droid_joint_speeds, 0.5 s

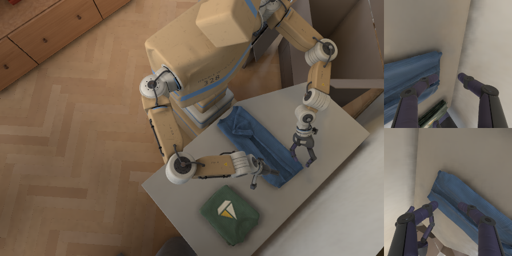R joints 97 27 -105 91 -43 -4 -56, 525 -92 817, 35 44 -83, -77 -36 -52, 39, tips 0 -28 146, 0 27 146. L joints 78 17 -83 78 -44 -32 -51, 596 50 807, 62 -34 -71, 77 10 63, 39, tips 0 28 146, 0 -27 147. Torso joints 391. Base. Camera 419 -417 1941, -22 17 -96, 65 76 -2

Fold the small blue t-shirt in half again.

[-0.17, -0.01, 0.16, -0.19, 0.03, -0.07, 0.50, 0.69, 0.000, 0.000, 0.000, 0.000, 0.000, 0.000, -0.12, 0.01, 0.19, -0.06, -0.02, 0.01, 0.35, 0.69, 0.000, 0.000, 0.000, 0.000, 0.000, 0.000, 0.000, 0.000, 0.000, 0.000]
